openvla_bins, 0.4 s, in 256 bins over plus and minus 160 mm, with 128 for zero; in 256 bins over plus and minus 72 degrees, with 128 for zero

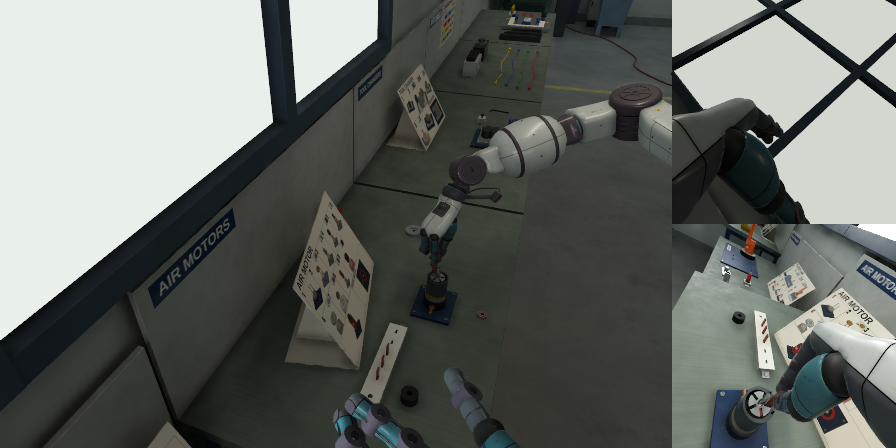R 268 94 1307, -1 85 52, -77 32 -55, 0, tips 21 46 153, 25 65 155, 9 55 79. L 74 167 460, -51 -62 60, 76 0 65, 119, tips 21 14 152, 30 -130 154, 6 -130 154. Base. Camera 1003, -2 -82 -58

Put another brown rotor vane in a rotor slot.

128 131 130 128 128 128 0 128 128 128 128 129 128 128 129 128 128 128 128 128 128 128 255 128 128 128 128 128 128 128 128 128 128 128 128
